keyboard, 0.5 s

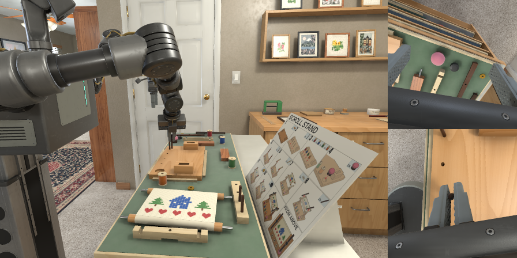R -101 267 903, -9 87 48, 98 0 17, 7. L -226 156 1219, 0 100 0, -6 0 100, 110. Base. Camera 399, 0 24 97, 100 1 0

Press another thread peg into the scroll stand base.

R> a22 f24 w27 x7
